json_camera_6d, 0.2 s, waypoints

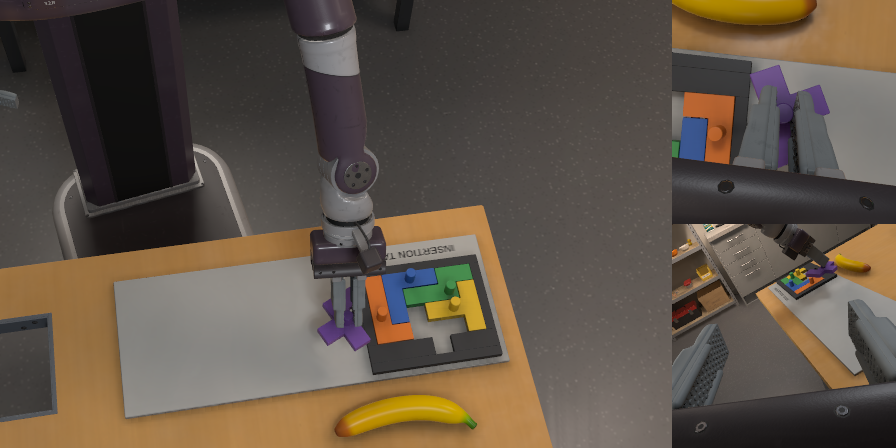R -437 -114 1357, 97 25 9, -21 92 -32, 94. L 16 123 1436, 1 89 46, -99 6 -10, 14. Camera 1414, 6 -49 -87
{"right": {"position": [-0.437, -0.114, 1.357], "rotation": [0.159, -0.296, -0.942, -0.207, 0.923, -0.324], "gripper": 0.094}, "left": {"position": [0.016, 0.123, 1.436], "rotation": [0.122, 0.457, -0.881, -0.992, 0.064, -0.104], "gripper": 0.014}}

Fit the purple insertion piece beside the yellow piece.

{"right": {"position": [-0.437, -0.114, 1.357], "rotation": [0.159, -0.297, -0.942, -0.207, 0.923, -0.326], "gripper": 0.094}, "left": {"position": [0.036, 0.122, 1.438], "rotation": [0.257, 0.439, -0.861, -0.961, 0.207, -0.182], "gripper": 0.000}}
